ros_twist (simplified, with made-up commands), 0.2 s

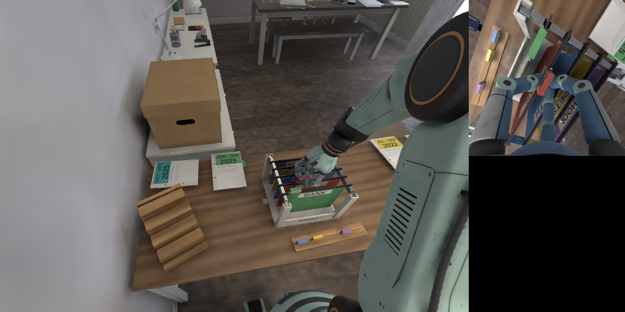R 393 -104 943, -1 31 -95, 100 0 -1, 4, tips 0 -13 144, 5 7 142, -5 7 142. Base. Camera 46 198 1538, 63 -10 -77, -16 -99 0

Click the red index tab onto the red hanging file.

twist: {linear: {x: -0.002, y: -0.004, z: 0.048}, angular: {x: 0.00, y: 0.00, z: 0.00}}
gripper: {position: 0.021}
thumb: {thumb_x: 0.000, thumb_y: 0.000, thumb_z: 0.000}
index: {index_x: 0.000, index_y: 0.000, index_z: 0.000}
middle: {middle_x: 0.000, middle_y: 0.000, middle_z: 0.000}
cmd_vel: {linear: {x: 0.000, y: 0.000}, angular: {z: 0.00}}
